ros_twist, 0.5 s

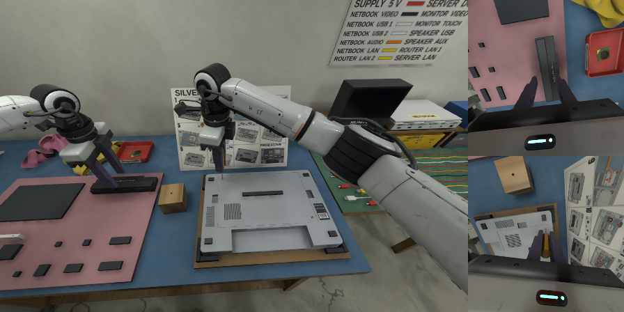R 511 41 934, 0 -1 -100, 97 -23 1, 17. L 490 376 902, 0 0 -100, 100 5 0, 46. Base. Head 0 45. Camera 151 0 1334, 71 0 -71, 0 -100 0

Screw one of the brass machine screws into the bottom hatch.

right_twist: {linear: {x: -0.003, y: -0.001, z: 0.020}, angular: {x: 0.00, y: 0.01, z: 1.30}}
right_gripper: {position: 0.000}
left_twist: {linear: {x: 0.000, y: 0.000, z: 0.000}, angular: {x: 0.00, y: 0.00, z: 0.00}}
left_gripper: {position: 0.046}
cmd_vel: {linear: {x: 0.000, y: 0.000}, angular: {z: 0.000}}
head: {pan: 0.00, tilt: 0.00}
